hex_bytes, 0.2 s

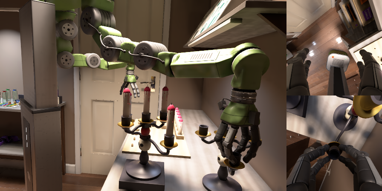R 262 242 506, 0 100 0, 96 0 28, 23, tips 19 -19 147, 18 19 147, -18 19 147, -18 -19 147. L -93 251 1480, 0 100 0, 77 0 -64, 126, tips 18 74 147, 18 -74 147, -18 -74 147, -18 74 147. Base. Camera 1217, 1 17 99, 100 -4 0

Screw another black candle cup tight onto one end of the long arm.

8028037F77FE80123DD2D800800800800800800800800800800800800800800800800800800000800800800800800800800800800800800800800800800
